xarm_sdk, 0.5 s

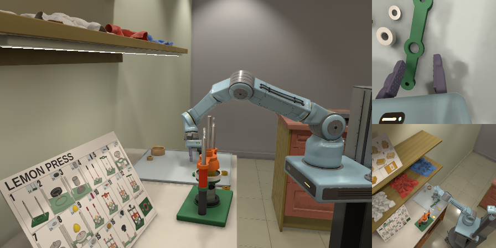R 620 -101 43, -2 50 -86, 100 6 1, 52. Base. Camera 733 1178 495, -6 -97 -22, -100 6 1
arm.set_servo_cartesian([619.5, -100.7, 43.5, 179.5, -30.2, 93.4])
arm.set_gripper_position(613)
base.move(0.0, 0.0, 0.0)

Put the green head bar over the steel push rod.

arm.set_servo_cartesian([600.5, -76.7, 23.2, 180.0, -30.5, 93.2])
